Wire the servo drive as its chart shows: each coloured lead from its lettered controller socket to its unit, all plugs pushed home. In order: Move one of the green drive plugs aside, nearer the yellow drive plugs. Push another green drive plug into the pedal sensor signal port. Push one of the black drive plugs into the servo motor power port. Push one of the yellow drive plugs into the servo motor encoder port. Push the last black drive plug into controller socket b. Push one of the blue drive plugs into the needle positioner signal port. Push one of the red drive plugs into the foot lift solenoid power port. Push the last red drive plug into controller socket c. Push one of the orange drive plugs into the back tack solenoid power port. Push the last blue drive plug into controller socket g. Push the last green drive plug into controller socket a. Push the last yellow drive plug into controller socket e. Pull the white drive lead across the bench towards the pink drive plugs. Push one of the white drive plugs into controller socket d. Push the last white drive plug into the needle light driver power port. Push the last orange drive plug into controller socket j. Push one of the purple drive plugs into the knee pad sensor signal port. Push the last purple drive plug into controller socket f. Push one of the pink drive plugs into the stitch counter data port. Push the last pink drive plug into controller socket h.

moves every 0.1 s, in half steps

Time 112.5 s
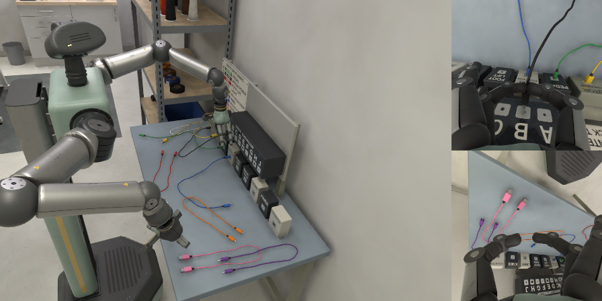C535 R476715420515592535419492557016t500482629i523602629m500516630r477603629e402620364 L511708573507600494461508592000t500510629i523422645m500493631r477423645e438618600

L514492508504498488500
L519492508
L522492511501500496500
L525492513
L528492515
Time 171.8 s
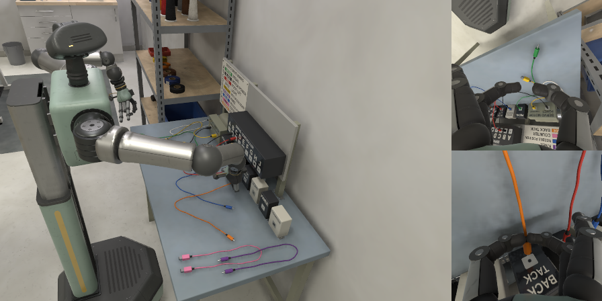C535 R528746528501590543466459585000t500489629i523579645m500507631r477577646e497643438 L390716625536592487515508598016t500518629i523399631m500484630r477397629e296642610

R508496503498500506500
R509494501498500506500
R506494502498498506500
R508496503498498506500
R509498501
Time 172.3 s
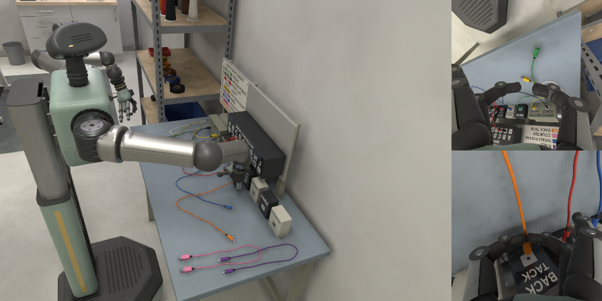C535 R531745529495591542468459585000t500489629i523579645m500507631r477577646e498643442 L390716625536592487515508598016t500518629i523399631m500484630r477397629e296642610

R507498500
R507498500
R506498502
R506498502
R509498501
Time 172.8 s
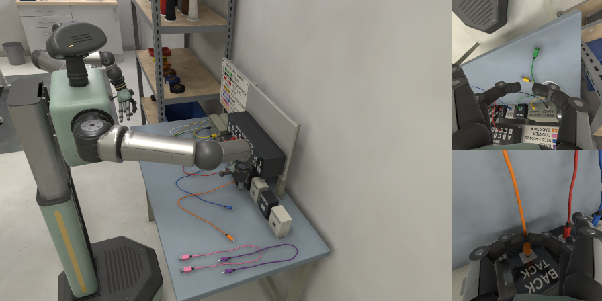C535 R533745530495591542468459585000t500489629i523579645m500507631r477577646e498643445 L390716625536592487515508598016t500518629i523399631m500484630r477397629e296642610

R507498500
R507496500t500507496i500499500r500501499
R508494499502502497500t500508495m500487492
R510494500t500509494i500499500m500485490
R513494502t500511493m500483488
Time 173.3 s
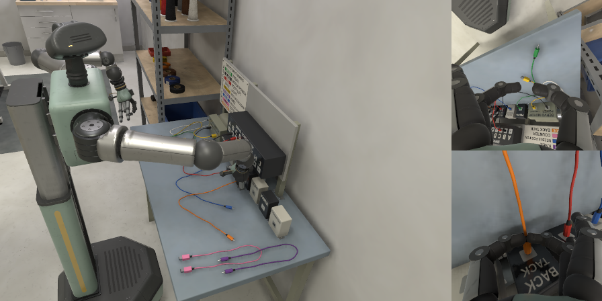C535 R534745530496591542468459585000t500489629i523578645m500507631r477578645e498644445 L390716625536592487515508598016t500518629i523399631m500484630r477397629e296642610

R517494504t500512492m500481486
R517496504t500513491m500479485
R521494505
R524494505
R524494505
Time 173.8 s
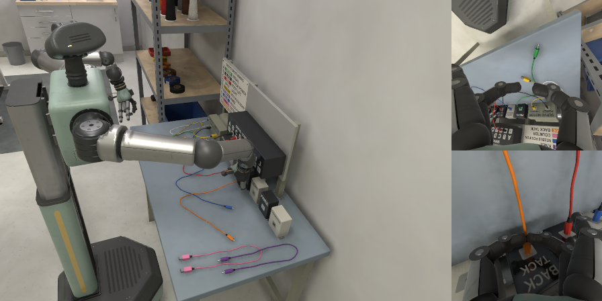C535 R535745531495591542468459585000t500490629i523578645m500507631r477578645e498644447 L390716625536592487515508598016t500518629i523399631m500484630r477397629e296642610

R525494506
R529492508
R532492510
R503502500500500500500
hold
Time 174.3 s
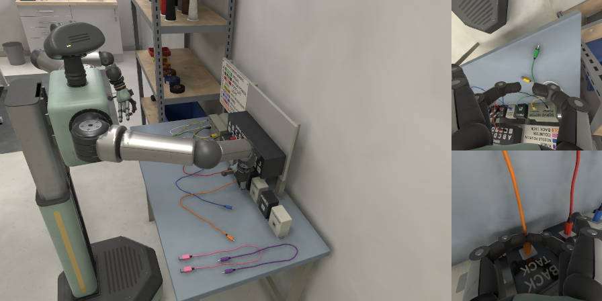C535 R535745531495591542468459585000t500490629i523578645m500507631r477578645e498645448 L390716625536592487515508598016t500518629i523399631m500484630r477397629e296642610

hold
hold
hold
hold
R500500497
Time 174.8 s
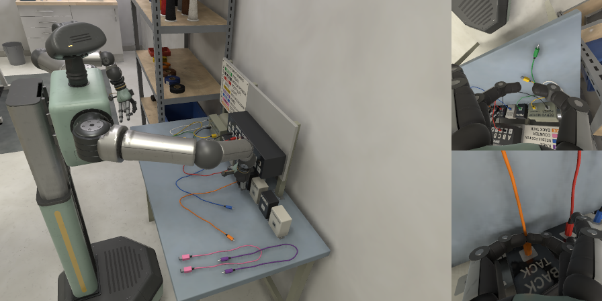C535 R535746531495591541468459585000t500490628i523578645m500507630r477578645e498645448 L390716625536592487515508598016t500518629i523399631m500484630r477397629e296642610

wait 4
R500498497
hold
hold
hold
Rt500512492i500501500m500480486r500501500
R503498500t500506496i500510495m500489492r500509495
R506496499t500497499i500517490m500502498r500517491
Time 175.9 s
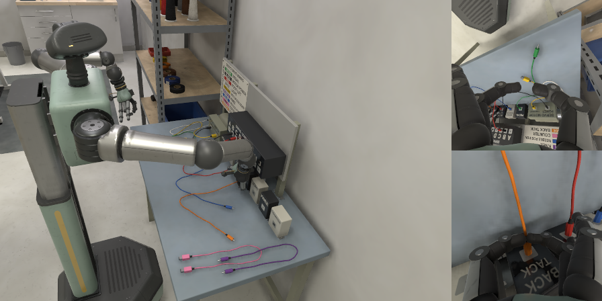C535 R535746531494591541468459585000t500490628i523580644m500507631r477580644e498644447 L390716625536592487515508598016t500518629i523399631m500484630r477397629e296642610

Rt500493500i500519488m500509500r500518489
Rt500492501m500510500r500513491
Rt500493501i500510492m500509501r500509492
Rt500495501i500506495m500503500r500508493
Rt500499500
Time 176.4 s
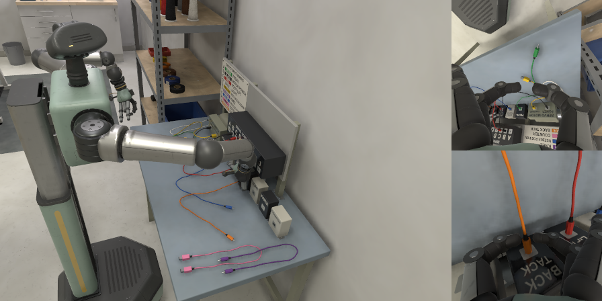C535 R536746531495591541467459585018t500482629i523601631m500517630r477597634e498644447 L391716625536592487515508598016t500518629i523399631m500484630r477397629e296642610

Rm500499500r500507493
hold
Rr500505495
R498496496
hold
R499494494
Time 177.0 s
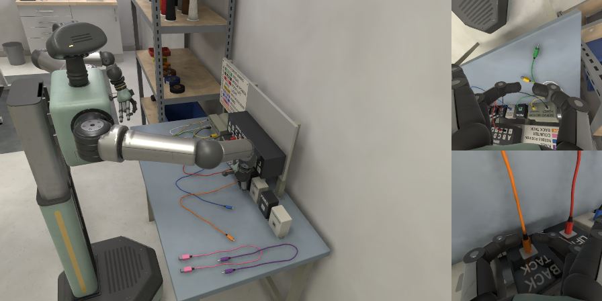C535 R536745531495591541467459585017t500482629i523603629m500516630r477602630e498644447 L390716625536592487515508598016t500518629i523399631m500484630r477397629e296642610

R499488492r500502498
R498474486r500501499
R488464479498504499500
R471460469495512497500r500502498
R454462465492520494500
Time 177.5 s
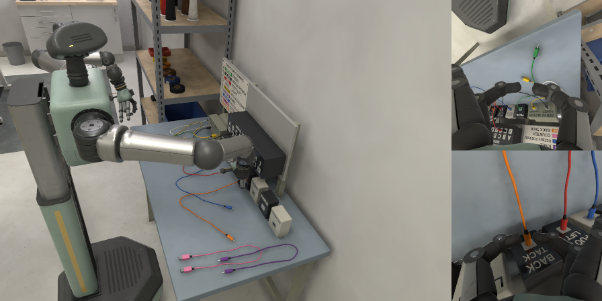C535 R533738526498592540471461587017t500482629i523603629m500516630r477601631e498640440 L391716625536592487515508598016t500518629i523399631m500484630r477397629e296642610

R445474463489524492500
R446484462487528491500e493480468
R456490451487530491500e493480475
R471492440486530492500 Le502500504
R483496434485528494500
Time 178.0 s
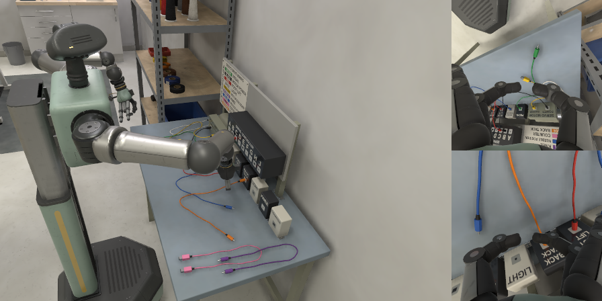C535 R521734514514595527493474596017t500482629i523603629m500516630r477601631e495634429 L390716625536592486515508598016t500518629i523399631m500484630r477397629e296642610

R493498434485530494500
R496512433483530496500
R499524443483530496500
R499542460483528496500
R499550477487524498500
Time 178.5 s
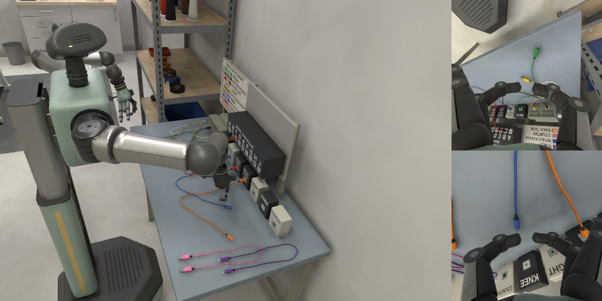C535 R521739498524597507519488597017t500482629i523603629m500516630r477601631e496635429 L390716625536592487515508598016t500518629i523399631m500484630r477397629e296642610

R497546490491516499500
R498534496
R497516498498502499500
R500502497
hold
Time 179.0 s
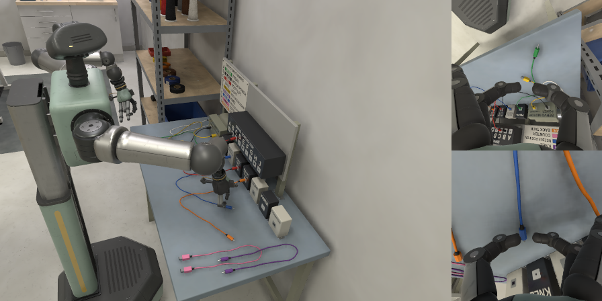C535 R521747497525597501527492596017t500482629i523603629m500516630r477601631e497639433 L390716625536592487515508598016t500518629i523399631m500484630r477397629e296642610

hold
R498502499
R498504499506500499500
R498506496508498499500
R497506493510498497500
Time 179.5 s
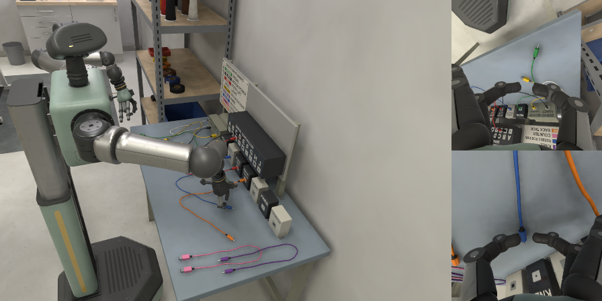C535 R520748497526596505526488596017t500482629i523603629m500516630r477601631e496640431 L390716625536592487515508598016t500518629i523399631m500484630r477397629e296642610

R498508496510500497500
R498508496508500499500
R498508496507498497500
R498508496
R498508499
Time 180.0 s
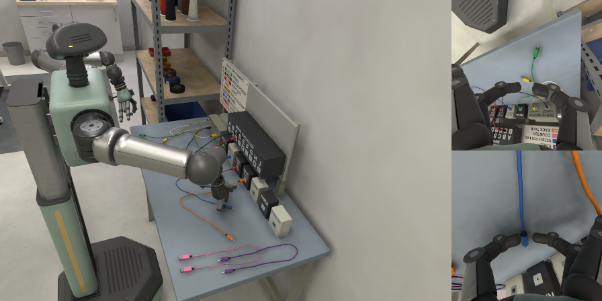C535 R520750496528596510525483595017t500482629i523603629m500516630r477601631e495642426 L390716625536592487515508598016t500518629i523399631m500484630r477397629e296642610

R500508500
R498508499
R500508497e502500504
R500510497e503498507
R498508499e502502504
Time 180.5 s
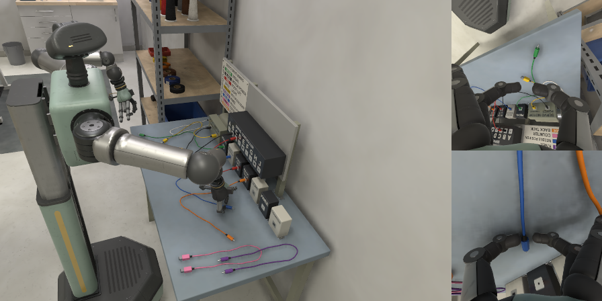C535 R520753496528595510525483595016t500482628i523603629m500516630r477601631e495643427 L390716625536592487515508598016t500518629i523399631m500484630r477397629e296642610

R498498499
Rt500500501
Rt500500501
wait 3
Rr500502498
Rt500504500m500496500
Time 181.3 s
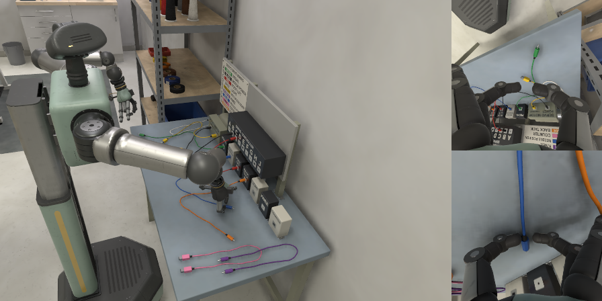C535 R520753496528595510525483595016t500482629i523603629m500516630r477601631e495643427 L390716625536592487515508598016t500518629i523399631m500484630r477397629e296642610

Rt500505500m500495500
hold
Rt500504500m500495500
Rt500503500m500495500
Rt500503500m500495500
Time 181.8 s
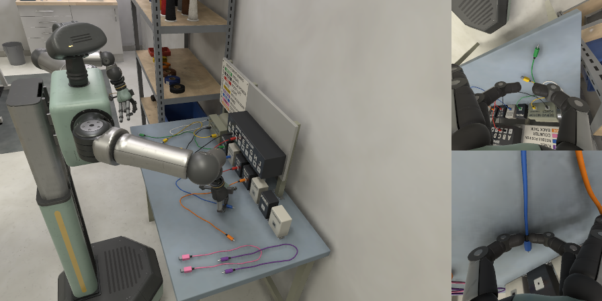C535 R520753496528595510525483595004t500488629i523603629m500510631r477600631e495643427 L390716625536592487515508598016t500518629i523399631m500484630r477397629e296642610

Rt500502498i500499501m500495497r500502498
Rt500506497i500497503m500491495r500499500
Rt500506496i500495504m500490494r500498502
Rt500507496i500494505r500498502
Ri500495504m500489493r500498501
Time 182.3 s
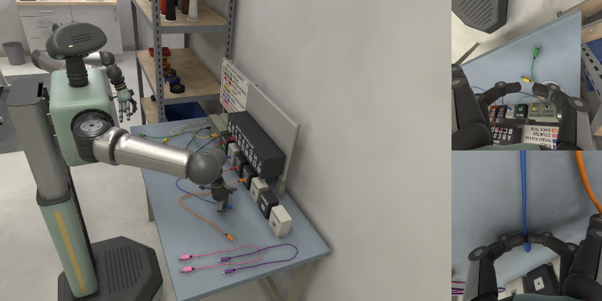C535 R520753496528595510525483595002t500488629i523598633m500508630r477597634e495643427 L390716625536592487515508598016t500518629i523399631m500484630r477397629e296642610

Ri500494505r500497503
Ri500494505m500490494r500495504
R498482499i500493505r500493504
R498456499i500496503r500493504
R499430502499494502500i500497502r500495503
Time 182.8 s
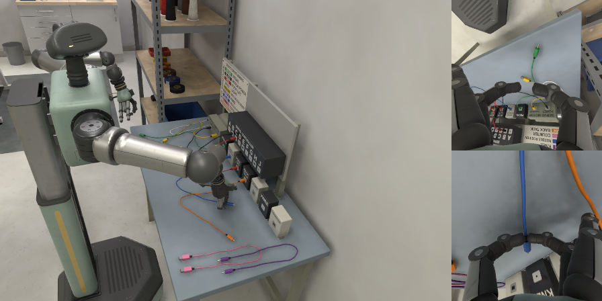C535 R520747496528596510524483595001t500489629i523590639m500508630r477588640e495640426 L391716625536592487515508598016t500518629i523399631m500484630r477397629e296642610

R496412509499486502500i500498501r500493504
R496402519498476503500t500507495i500499501m500489493r500493504e497446500
R493404527495470504500t500508495i500498501m500487492e497442510
R494434523496476502500t500509494i500497502m500485490e499460512
R497474508t500511493i500498501m500483488r500497501
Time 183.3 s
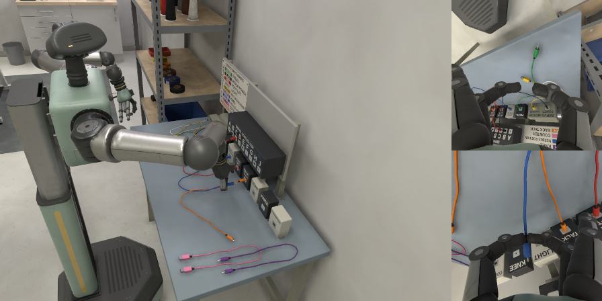C535 R519725502523596513505485599001t500489628i523587641m500508630r477581644e494628425 L390716625536592487515508598016t500518629i523399631m500484630r477397629e296642610

R500496500i500498501m500482488
Rr500498501
Ri500498501r500499500
R498496499500498500500i500498501
R495472514499488502500
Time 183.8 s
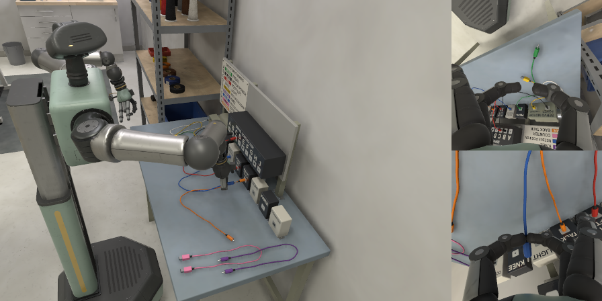C535 R519725502523597513503486599000t500490629i523584643m500507631r477578645e494627425 L390716625536592487515508598016t500518629i523399631m500484630r477397629e296641610

R492438531496472502500i500498501m500482487
R493420547494464501500
R496418554494464501500t500512492i500498501m500480485e499450543
R514438557494464501500t500513492i500498501e500460554
R537466558494466501500i500498501e505482565
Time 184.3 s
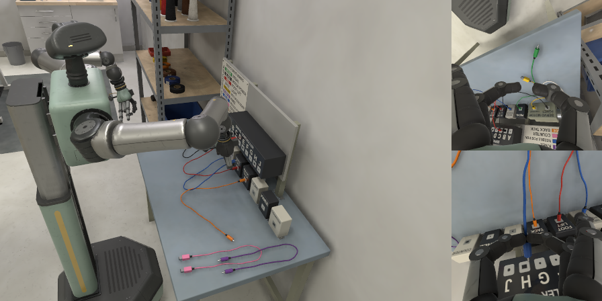C535 R521707517517597515471490595000t500490629i523582644m500508631r477578645e494617435 L390716625536592487515508598016t500518629i523399631m500484630r477397629e296642610

R546496545496476502500e507498559
R545516527499488502500e505506541
R530518509t500513491i500499500m500479484e505514523
R510506500e503508507
Ri500498500
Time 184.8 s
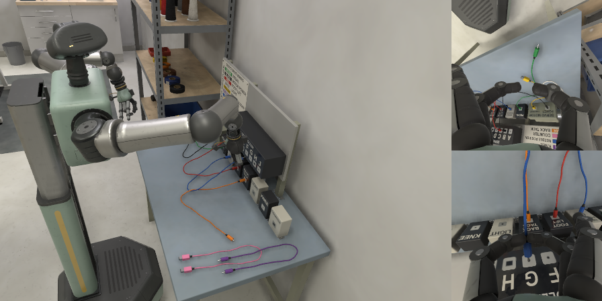C535 R529709522514598515463491593000t500490629i523580644m500508631r477578645e495618444 L391716625536592487515508598016t500518629i523399631m500484630r477397629e296642610

R498498496i500497501
hold
hold
R500500497499500504500
R500500497496500509500
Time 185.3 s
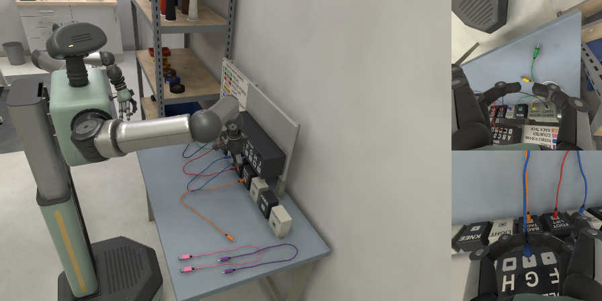C535 R529709522513598515463491593000t500490629i523578645m500508631r477578645e495618445 L390716625536592487515508598016t500518629i523399631m500484630r477397629e296642610

R497502498495498514500
R497502498494498515500
R498502499494500515500
R498502499494500515500
R497502498494498515500
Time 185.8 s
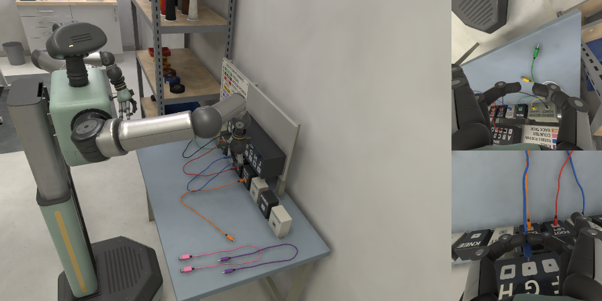C535 R528710522498600509464491593000t500490629i523577645m500508631r477578645e496619452 L390716625536592487515508598016t500518629i523399631m500484630r477397629e296642610

R498502496494498515500
R500500497496500509500
hold
hold
hold
hold
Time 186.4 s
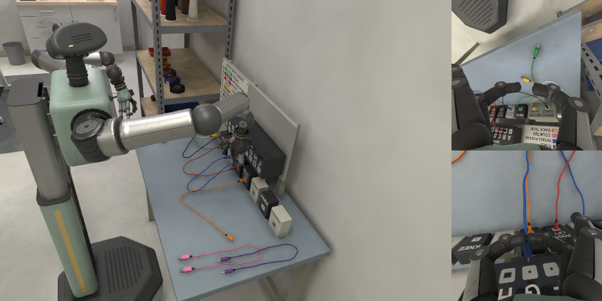C535 R528710522492600506464492593000t500490629i523577645m500508631r477578645e495619457 L390716625536592487515508598016t500518629i523399631m500484630r477397629e296642610

R503498500
R506498502
R507498500
R507498500
R507498500
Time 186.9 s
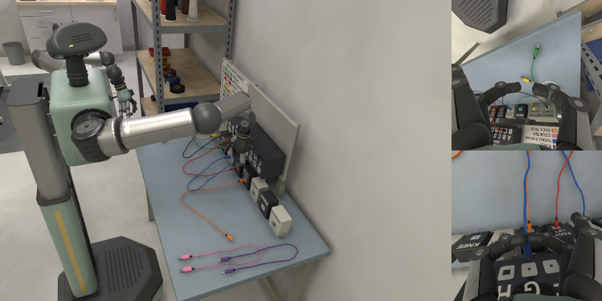C535 R530710523492600506464492593000t500490629i523577645m500508631r477578645e495619459 L390716625536592487515508598016t500518629i523399631m500484630r477397629e296642610

R509498501
R509498501
R507498500
R507498500
R507498500
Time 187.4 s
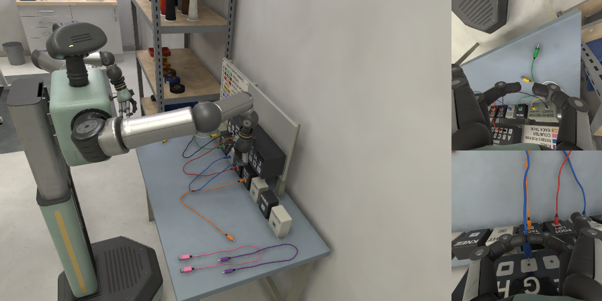C535 R533710524492600506464491593000t500490629i523577645m500508631r477578645e495620461 L390716625536592487515508598016t500518629i523399631m500484630r477397629e296642610

R507498500
R507498500
R507498500
R504500501
R503498500
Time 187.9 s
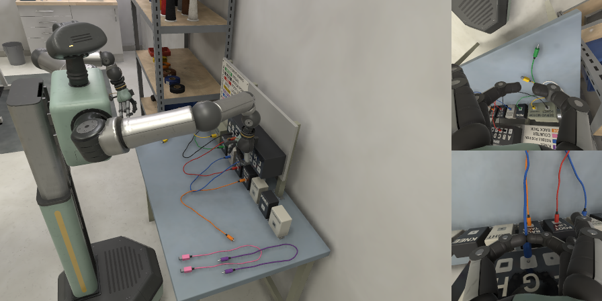C535 R534710525492600506464492593000t500490629i523577645m500508631r477578645e495620464 L390716625536592487515508598016t500518629i523399631m500484630r477397629e296642610

R501498498
hold
hold
R502496497501500498500
R506494499505500493500
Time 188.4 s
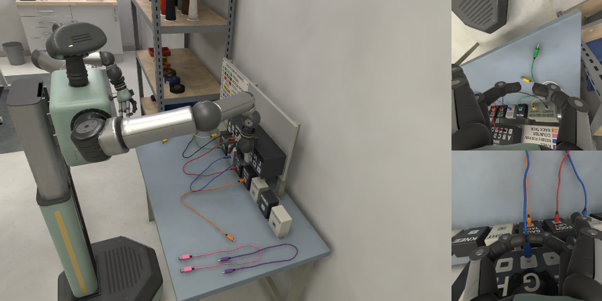C535 R535710525493600506464492593000t500490629i523577645m500508631r477578645e495620464 L390716625536592487515508598016t500518629i523399631m500484630r477397629e296642610

R507492500505500489500
R508490499507500487500
R510488500508502486500
R509488501508502486500
R510490503505502489500
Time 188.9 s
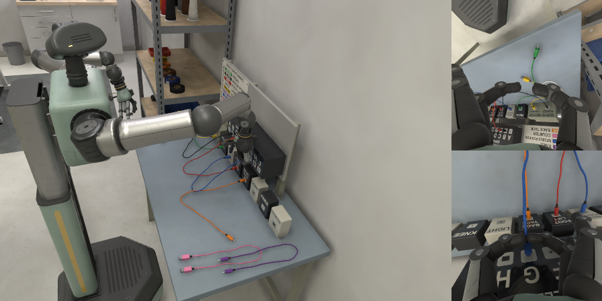C535 R536709525503599511463491593000t500490629i523577645m500508631r477578645e495619456 L390716625536592487515508598016t500518629i523399631m500484630r477397629e296642610

R512492504
R517494504
R518494506
R521494508
R524494507
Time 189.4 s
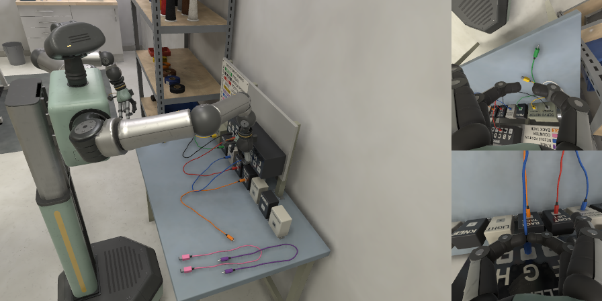C535 R537709526505599512464491593001t500490629i523577645m500508631r477578645e495620457 L390716625536592487515508598016t500518629i523399631m500484630r477397629e296642611

R527494507
R523498506
R526496509
R530496509
R535496513
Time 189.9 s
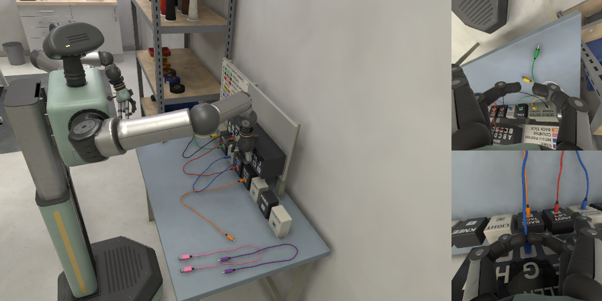C535 R538709526504599511464491593000t500490629i523577645m500508631r477578645e495620459 L389716625537592487515508598016t500518629i523399631m500484630r477397629e296642611

R504504501500500500500
hold
hold
R506498502
hold
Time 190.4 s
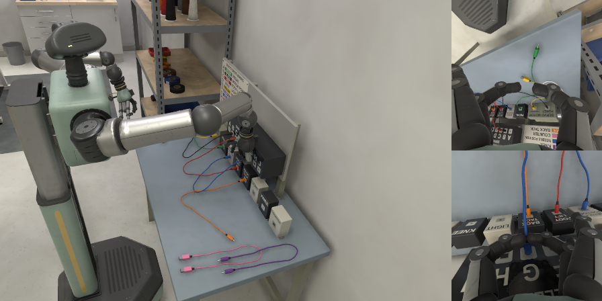C535 R538709526504599511464491593000t500490628i523577645m500508631r477578645e496620458 L390716625536592487515508598016t500518629i523399631m500484630r477397629e296642611

hold
R500500497500500500500
hold
hold
hold
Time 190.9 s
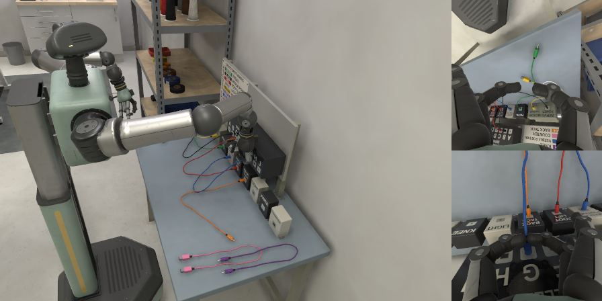C535 R537709526504599511464491593000t500490628i523577645m500508631r477578645e496620457 L390716625536592487515508598016t500518629i523399631m500484630r477397629e296642610

R498498496
hold
hold
hold
R503498500m500479485 L515516496
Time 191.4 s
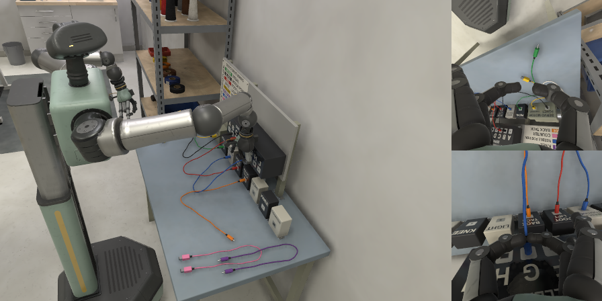C535 R537709526504599511464491593000t500490628i523577645m500508631r477578645e496620457 L391717625536592487515508599016t500518629i523399631m500484630r477397629e296642610

R506498499t500508494i500507497m500485489r500506497 L532532496500502500500
R507498500501500498500t500499498i500514492m500498496r500517491 L533530499500512500500
Rt500493500i500521487m500507499r500520488 L524522497502524501500
R506496499t500492501m500509500r500516489 L514514498502532501500
R504494498t500492502i500511492m500509502r500511491 L507508497502536501500
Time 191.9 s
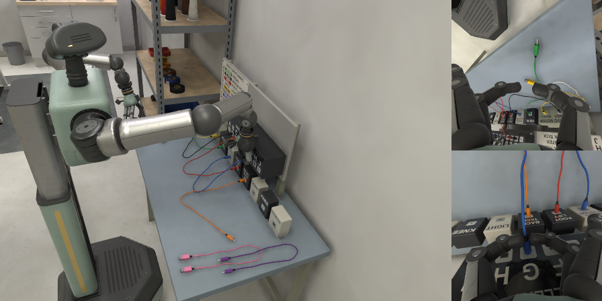C535 R538709526504599511464491593008t500487627i523596634m500512629r477596634e495620458 L397723625533593481531508595016t500518629i523399631m500484630r477397629e304641620

R504492498t500493502i500507495m500505501 L504504498502536501500
R500490497t500496501m500501500 L504504498500536503500e533504529
R495476494t500499500r500501499 L504504498500536503500
R487462491t500501500m500499500r500501499e497476488 L504504498500534500500
R462452480501496498500r500501499 L504504498500534500500e537496527
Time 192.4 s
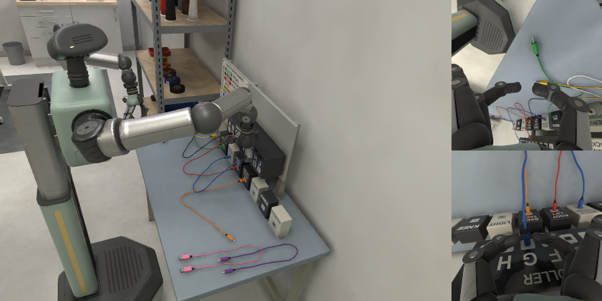C535 R536703525505599511463491592017t500481629i523601631m500516630r477602630e495617456 L399725625523593471563509577016t500518629i523399631m500484630r477397629e312640627

R438456466502492497500i500502498 L502506497502536501500
R428472446503488495500t500501500 L505506496502536501500
R430490430503486492500 L505506496502536501500
R441504418503486492500 L507504497502536501500
R451512411503486495500 L506504499502536501500
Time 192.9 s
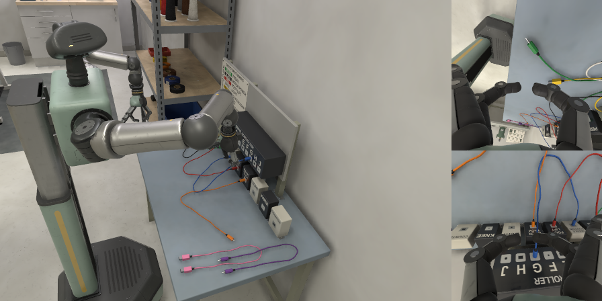C535 R519699508510598515452491587016t500482629i523601631m500516630r477602629e492614431 L400727625511593466586509550016t500518629i523399631m500484630r477397629e323640634

R458516408503486495500e472512401 L503506500503536500500
R462516406503488495500 L503506500503534500500
R460516405503488495500 L504506498502534501500
R460518405503486495500 L506506499502536501500
R463518404503486495500 L506506499504536501500
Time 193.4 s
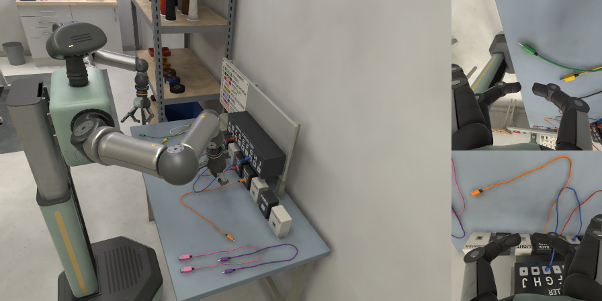C535 R508704483513597520440491580016t500482629i523601631m500516630r477602629e481620401 L401729625499594466598508519016t500518629i523399631m500484630r477397629e333641638

R463516404503486495500 L506506499503536500500
R461516403503486492500 L504506498502536501500
R460518408503488492500 L504506498503534500500
R465516421502490497500 L503504500503530500500
R472510436501490498500 L502504501502524501500e526496509
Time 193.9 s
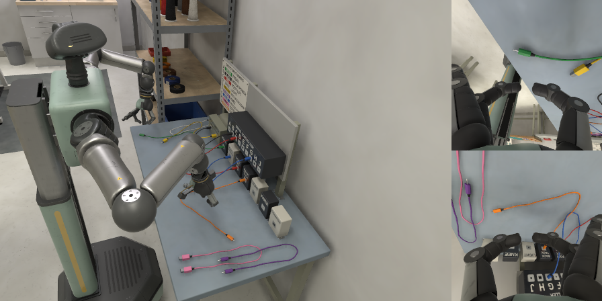C535 R498708459515595526431491572016t500482629i523601631m500516630r477602629e459635376 L402731625488595470599508488016t500518629i523399631m500484630r477397629e341642641

R475510443502492497500 L502504501500522500500
R472512433502492497500e414558455 L503504500501526498500e524494507
R463514417505488496500e391568456 L501506498503532500500e531486508
R456516410505486496500e376550463 L504504501503534500500
R452518406503488495500e368520472 L503504500503536500500
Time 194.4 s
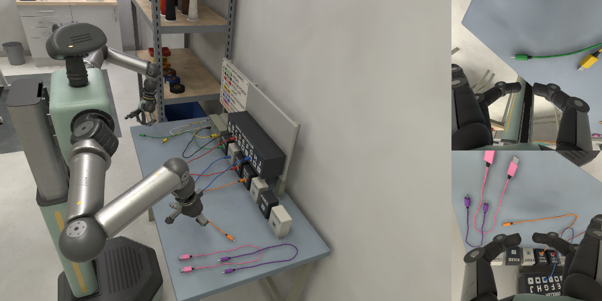C535 R489712439515594532423491564016t500482629i523601631m500516630r477602629e431649365 L404733626481595476591508460016t500518629i523399631m500484630r477397629e349639643

R451516411503488495500e371496481 L501508498500536500500
R451514418502490497500e384476491 L503508500500536500500
R457510430502492497500e406464497 L503510502501536498500e530486502
R470508446e433464501 L504508501501536498500e529490504
R483504466500498500500e466476503 L504506501501536498500e526496501
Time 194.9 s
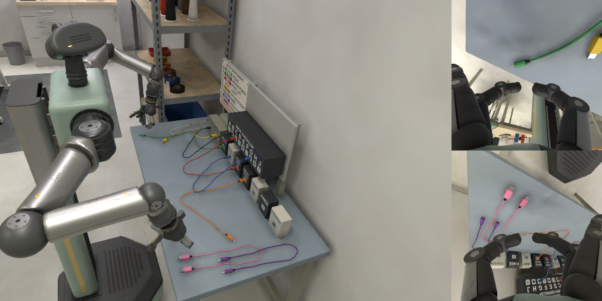C535 R478716420516592535419492558016t500482629i523601631m500516630r477602629e402644362 L405735626474595484572508431016t500518629i523399631m500484630r477397629e358637644

L503508500501536498500
R498500499 L503508500501534498500
L501508498501534498500
L501506498501536498500
L503506500501536498500
